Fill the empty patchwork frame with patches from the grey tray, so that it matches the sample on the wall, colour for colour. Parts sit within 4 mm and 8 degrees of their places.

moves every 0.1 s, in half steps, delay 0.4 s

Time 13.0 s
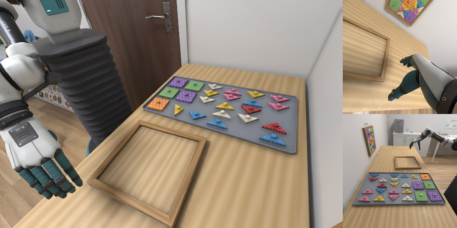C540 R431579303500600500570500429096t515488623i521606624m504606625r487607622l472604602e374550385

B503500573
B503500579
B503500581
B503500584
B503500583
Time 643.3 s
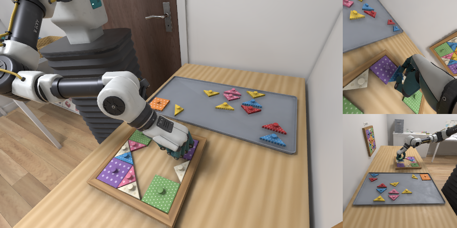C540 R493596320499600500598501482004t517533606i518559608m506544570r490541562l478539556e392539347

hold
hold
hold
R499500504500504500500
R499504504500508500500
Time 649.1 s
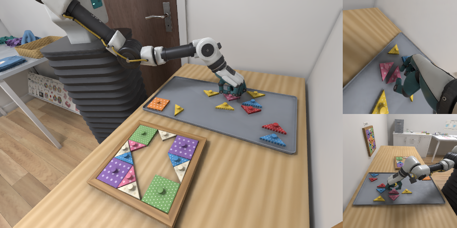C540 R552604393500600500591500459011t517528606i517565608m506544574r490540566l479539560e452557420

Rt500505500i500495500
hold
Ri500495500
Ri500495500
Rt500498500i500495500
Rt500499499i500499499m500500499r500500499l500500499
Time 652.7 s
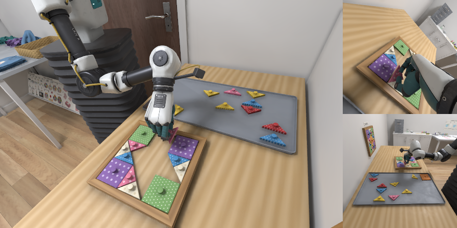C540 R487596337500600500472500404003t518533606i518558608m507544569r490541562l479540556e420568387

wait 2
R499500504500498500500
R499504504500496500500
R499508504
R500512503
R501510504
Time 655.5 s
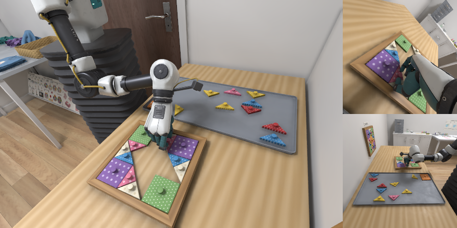C540 R486604337500600500472500404010t518529607i518564608m507544569r490541562l479540556e417569388

R541450541500478500500m500500504r500499503
R557460554500468500500r500500502l500500502
R565476562500462500500r500500502
R566488564500460500500l500499501
R566496564499458499500r500499501
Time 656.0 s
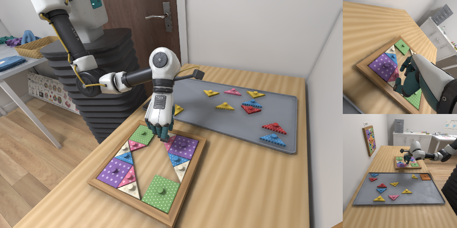C540 R488595339500600500478500403011t518529607i518565608m507544572r490541563l478540557e420568388

R565498562499458499500
R565496562500460500500l501500501
R565496565501460499500
R565496565501460499500
R564498564500458497500
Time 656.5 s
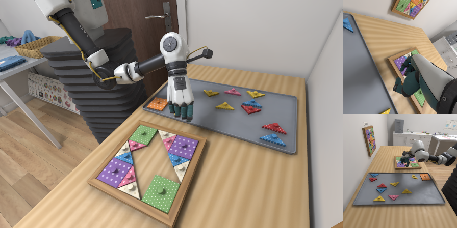C540 R505591354500600500512500401011t518529606i518565608m507544574r490540566l478539559e429569401

R566496564499458499500
R565498562500458500500
R565496562501460499500
R565496565501460499500
R565496565500460497500
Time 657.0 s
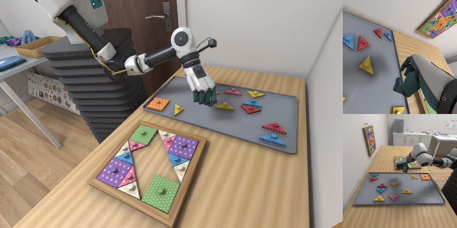C540 R522591370500600500546500411011t518529606i518565608m507544574r490540566l479539560e437567413

R566496564500458497500
R566500564500458500500
R566502564500460500500
R562514562501462499500
R557526557501468499500
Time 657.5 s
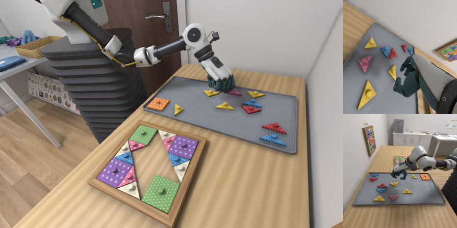C540 R539591386500600500574500433011t518529606i518565608m507544574r490540566l479539560e445562421

R544536544501476499500
R527538527
R510530513
R503512506
hold
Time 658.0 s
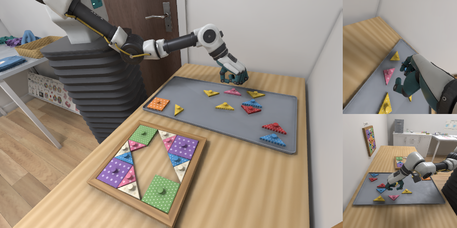C540 R555595401499600500592501460011t518529606i518565608m507544574r490540566l479539560e454555425

hold
R496498501
hold
hold
R499508501
R500522503
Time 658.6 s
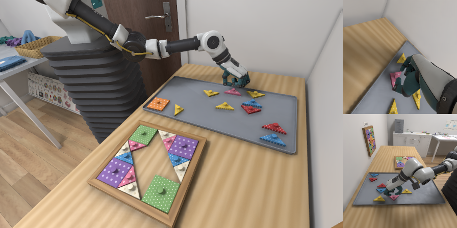C540 R558600403500600500593500463011t518529606i518565608m507544574r490540566l479539560e457553425

R499526501
R499520501
hold
R499502501
hold
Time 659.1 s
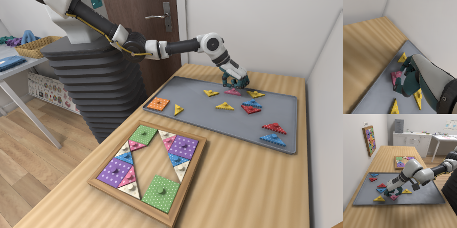C540 R558603403500600500593501462011t518529606i518565608m507544574r490540566l479539560e456553425

Rt499505500i500495500
hold
Rt500504500i501495500
Rt500497500i500495500
Ri500497500
Rt500500499i500499499m500500499r500500499l500500499
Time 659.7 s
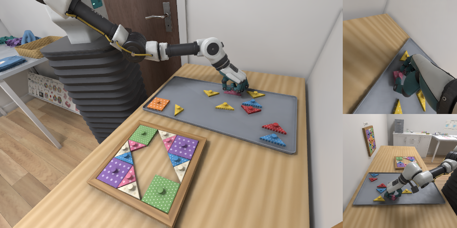C540 R558606403500600500593500462009t518530606i518564608m507544574r490540566l479539560e456553424

R497486503m500500498r500500498l500500498
R497466503t500503499i500499499m500500497r500500497l500500497
R494446497
R486436483m500500498r500501498l500500498
R469442460i500497499
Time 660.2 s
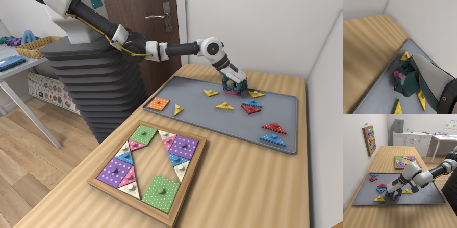C540 R558606403500600500593500462006t517530606i518558608m507544573r490540566l479539560e456553424

R451450436
R436466419500498500500
R432480409
R431492408
R429496409
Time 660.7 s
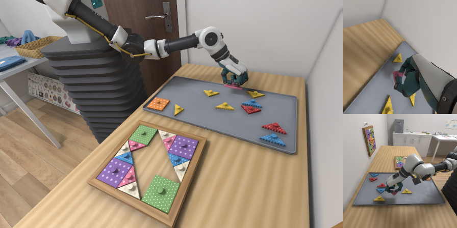C540 R555595399500600500593500462004t517533606i518559608m507544570r491541562l479539556e454555424

R431496411499498501500
R429496409
R431496411
R429498409
R429498407500498500500
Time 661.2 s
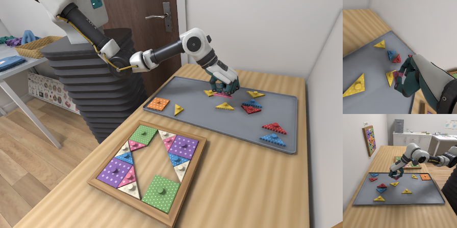C540 R539591377500600500593500463004t517532606i518558607m507544570r491541562l479539556e442564409

R429496407
R431494408
R431496411
R431496411500498500500
R428496408
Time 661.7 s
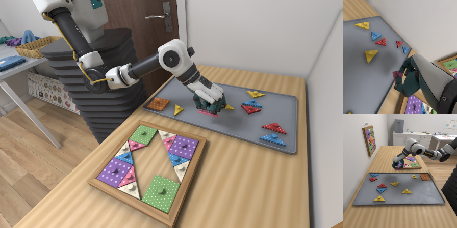C540 R521591354500600500593500465004t517532606i518558607m507544570r491541562l479539556e425566385

R429498409
R431502411
R436512417
R445522428500498500500
R459532448
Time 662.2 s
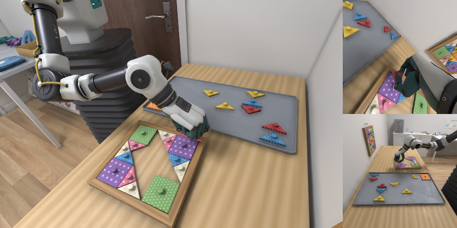C540 R504591330500600500594500466004t517532606i518558607m507544570r491541562l479539556e403553358

R475534469
R489528489
R496512499
R499500501
hold
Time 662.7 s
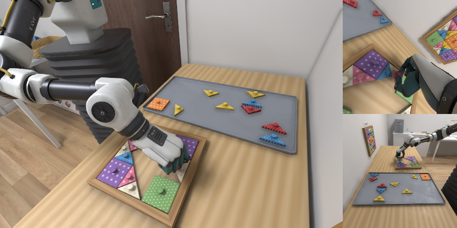C540 R489596310500600500594500467004t517532606i518558607m507544570r491541562l479539556e391535345

hold
R499500501
R499504501500498500500
R500510503
R500512503
R500510503
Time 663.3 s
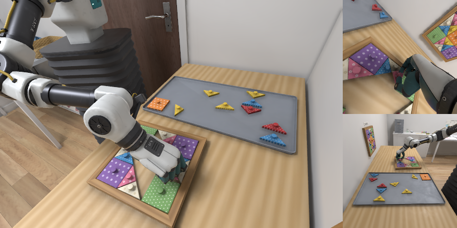C540 R487600308500600500594500467004t517532606i518558607m507544570r491541562l479539556e391537346

R503504500
R504502499
R504502499
R503500500
hold
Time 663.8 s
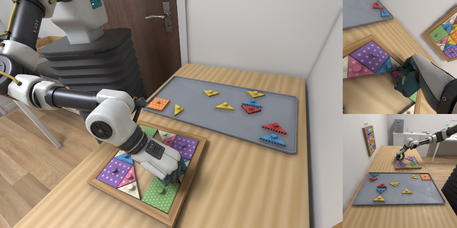C540 R487603308500600500595500468004t517533606i518558607m507544570r491541562l479539556e391539347

hold
hold
Ri500499500
Ri500499500
Rt500498500i500502500
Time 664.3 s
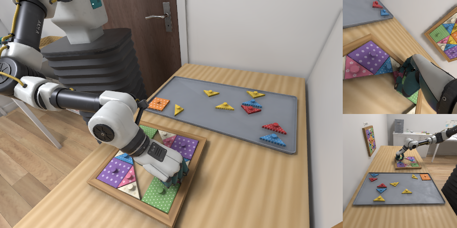C540 R488604308500600500595500468004t517532606i518558607m507544570r491541562l479539556e393541348

Rt500495500i500504499
Rt500495501
Rt500499500i499505500m500500501r500500501l500500501
Rm500500503r500500502l500500502
Rt500501500m500500503
Rm500500503r499500502l500500502
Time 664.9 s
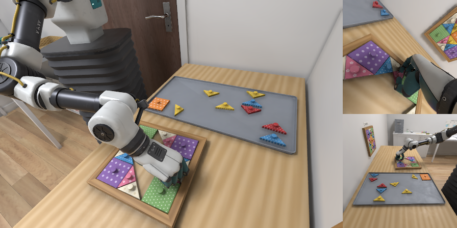C540 R488604308500600500595500468007t517530606i518560607m507544570r491541562l479539556e393541348

hold
R500484503r500500502
R499466501
R507450504l501500501
R524444510
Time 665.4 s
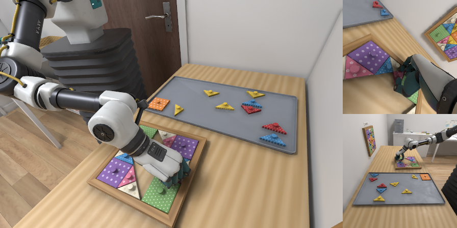C540 R488604308500600500595500468011t517529606i517565607m507544573r490541565l478539558e393541348

R551450520
R581462527
R595478533
R593490534500498500500
R576494528
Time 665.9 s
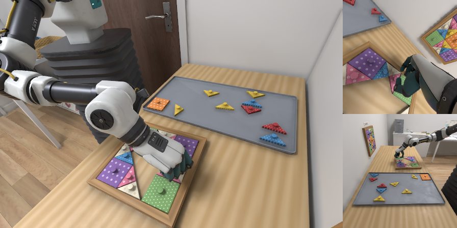C540 R491595309500600500595500468011t517529606i517565607m507544574r490541566l479539560e393537345

R555496521
R531496514
R513496507
hold
hold
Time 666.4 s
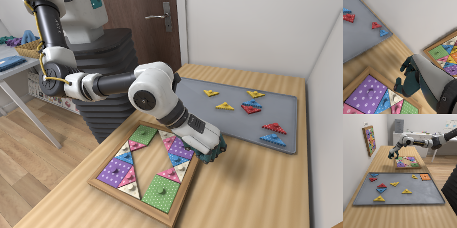C540 R513591316500600501595500468011t517529606i517565607m507544574r490541566l479539560e416550357

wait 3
R497494503e499506493
Re497512489
Re497518486
Re497520483
R500492503e499522482
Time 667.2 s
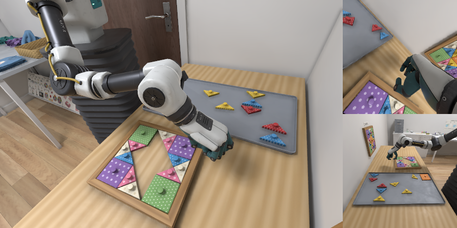C540 R516591317500600500595500468011t517529606i517565607m507544574r490541566l479539560e422551361

Re497522480
Re497522477
Re496524476
R499494501e496524473
Re496522473
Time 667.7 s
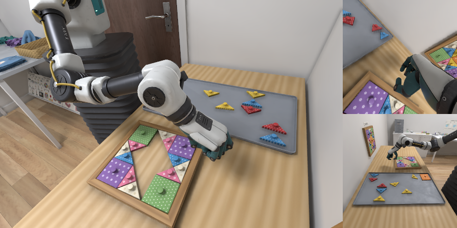C540 R515591317500600500595500468011t517529606i517565607m507544574r490541566l479539560e421556358

Re496520473
Re496520473
Re497518472
R499496501e497516472
Re497514472
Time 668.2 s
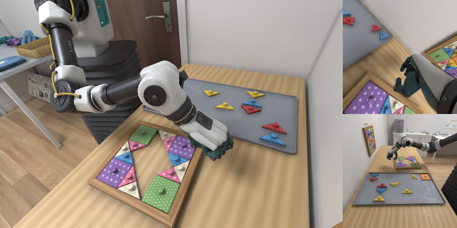C540 R516591317500600500595500468011t517529606i517565607m507544574r490541566l479539560e420562352

Re497510475
R497496503e496508479
R497496503e497504483
Re497504486
R499498501
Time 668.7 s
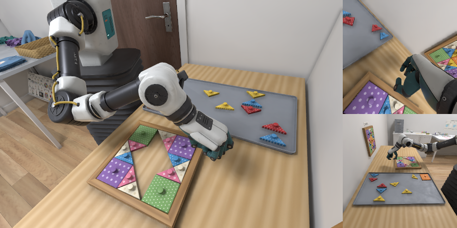C540 R516591316500600500595500468011t517529606i517565607m507544574r490541566l479539560e419567345

Re500504494
hold
hold
hold
hold
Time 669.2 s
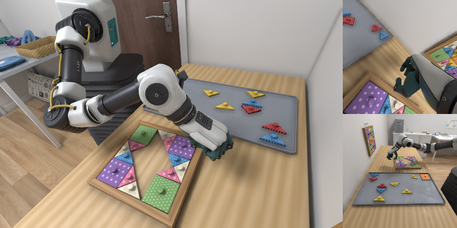C540 R516591317500600500595500468011t517529606i517565607m507544574r490541566l479539560e418568341

hold
R525500494
R557500486
R589500490
R603500496499498501500
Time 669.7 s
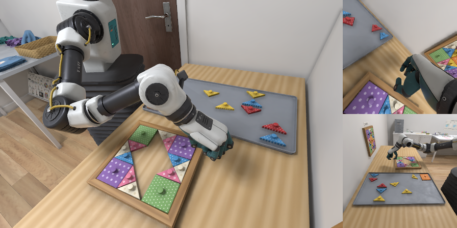C540 R516591316500600500595500468011t517529606i517565607m507544574r490541566l479539560e417568340

R607498508
R609498518
R606496533497498500500
R600498547
R595502561
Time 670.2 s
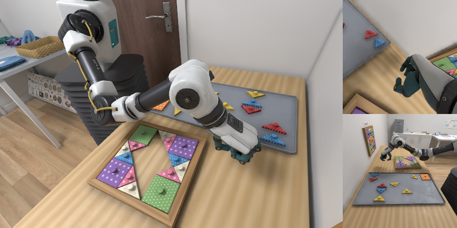C540 R534591314500600501595501469011t517529606i517565607m507544574r490541566l479539560e443576353

R583512569
R568522568499498499500
R549532558
R530536538
R514532523
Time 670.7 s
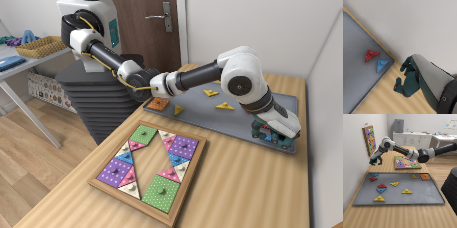C540 R559592324499600501595501470011t517529606i517565607m507544574r490541566l479539560e471566371

R504520510
hold
R497496503
hold
hold
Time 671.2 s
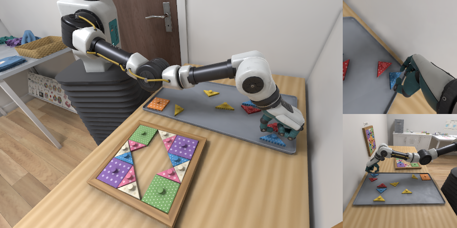C540 R569601334500600500596501471011t517529606i517565607m507544574r490541566l479539560e478563380

R496506501
R496518501
R494524503
R497518503
R497510503
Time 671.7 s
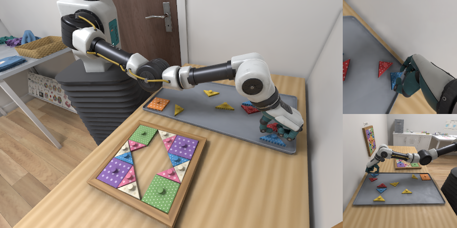C540 R569601334500600500596500471011t517529606i517565607m507544574r490541566l479539560e478563381

hold
hold
Rt500505500i500495500
hold
Ri500495500
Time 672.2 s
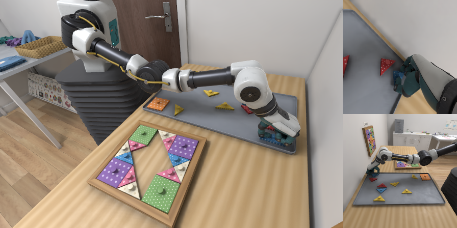C540 R569606334500600500596500471011t517529606i517565607m507544574r490541566l479539560e477565381

Ri500495500
Rt500498500i500499500
Rt500499499i500499499m499500498r500500498l500500498
R497494503t500502499i500498499m500500497r500500497
R497476503m500500497l500500497
R494456503m500500498r500500497
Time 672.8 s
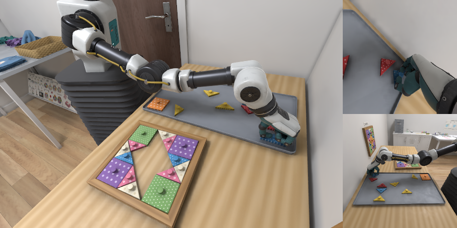C540 R569606334500600500596500471004t517533607i518560608m507544574r490541566l479539560e477565381

R480440497500494500500i500497499m500500498
R465438493500488500500
R443448483500478500500
R429460480500468500500
R421476477500460500500
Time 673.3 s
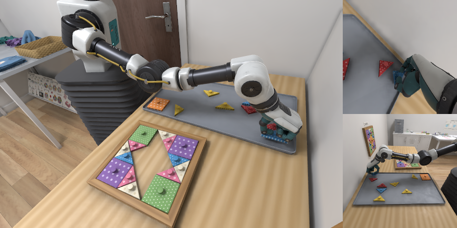C540 R569601334500600500596500471004t517533606i518559608m506544570r490541562l479539556e477564381

R419486479500458500500
R419494479501460501500
R418494477501460501500
R419496476501460501500
R419496476501460501500
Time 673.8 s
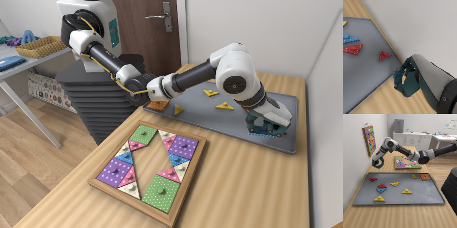C540 R554592329500600499600500495003t517533606i518558608m507544569r490541562l479539556e468570370

R421496477503460500500
R419496479503460500500
R418496477501460499500
R419496476500460500500
R419496476500460500500
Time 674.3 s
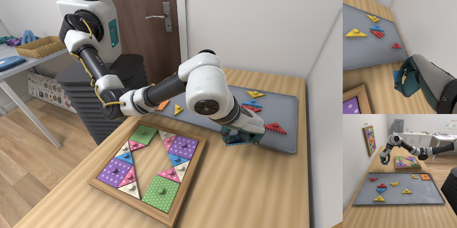C540 R534591323500600499596501529003t517533606i518558608m507544569r490541562l479539556e451572355

R421496477501460501500
R418496477501460501500
R421496477503460500500
R418496477501462499500
R419496479500462500500
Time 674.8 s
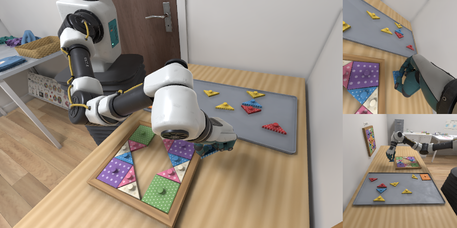C540 R515591317500600499580500560003t517533606i518558608m507544569r490541562l479539556e434566343

R418496477499460501500
R419498479501460501500
R419502479501462501500
R422506479500462500500
R424516480499466501500
